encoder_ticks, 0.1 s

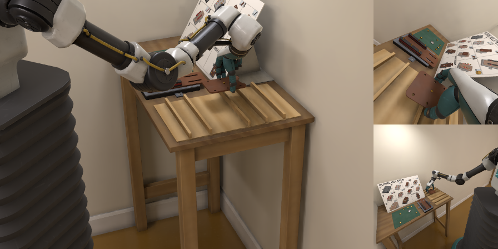R joints 38 24 65 49 -83 -55, 576 -346 66, 0 0 -100, 68 74 0, 75, tips 15 3 125, 23 93 125, 7 93 125, -10 42 57, -22 41 52. Torso joints 438. Base. Camera -885 -1052 851, 75 44 -50, 48 -87 -4
2482,2316,2789,2610,1098,1419,75,15,3,125,23,93,125,7,93,125,-10,42,57,-22,41,52,438,0,0,2048

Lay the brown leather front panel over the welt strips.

2366,2323,2986,2623,1070,1518,60,16,23,124,23,83,126,7,82,125,-10,43,56,-22,42,51,438,0,0,2048
